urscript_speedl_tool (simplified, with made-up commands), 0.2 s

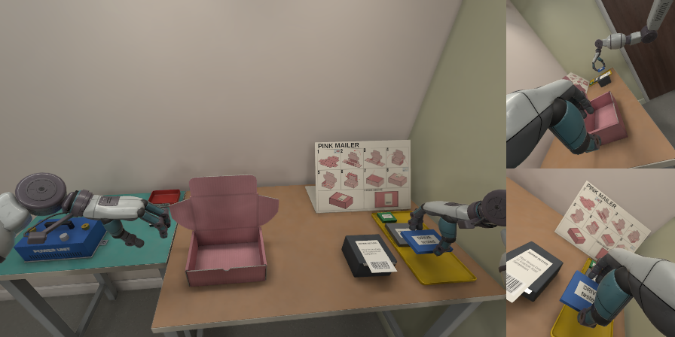R 538 558 485, 1 100 1, -10 -1 100, 74, tips 21 10 153, 30 105 155, 6 105 155. L -279 486 425, 34 94 10, -90 35 -25, 50, tips 21 -23 153, 30 -93 154, 6 -93 155. Base. Head 9 32. Camera 686, 0 53 85, 100 0 0

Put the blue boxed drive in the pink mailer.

right: speedl(in_tool([0.189, 0.025, -0.052, -0.01, -0.03, -0.38]), a=5)
right: rq_move(128)
right: set_thumb([0.000, 0.000, 0.000])
right: set_index([0.000, 0.000, 0.000])
right: set_middle([0.000, 0.000, 0.000])
left: speedl(in_tool([0.000, 0.000, 0.000, 0.00, 0.00, 0.00]), a=5)
left: rq_move(148)
left: set_thumb([0.000, 0.000, 0.000])
left: set_index([0.000, 0.000, 0.000])
left: set_middle([0.000, 0.000, 0.000])
set_base([0.000, 0.000, 0.00])
set_head([0.00, 0.00])
